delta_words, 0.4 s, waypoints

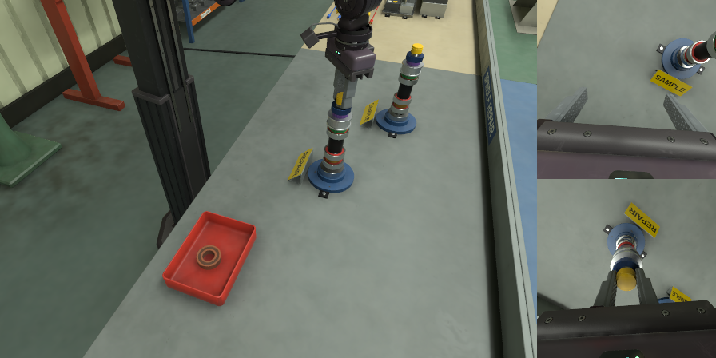R 154 419 658, 0 100 0, -34 0 94, 26. L 275 456 1055, 34 94 1, 2 0 -100, 110. Base. Camera 1477, -1 71 70, 100 1 0

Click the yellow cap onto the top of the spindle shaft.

R right 0 tipaway 0 open 22 L right 0 tipaway 0 B500500500
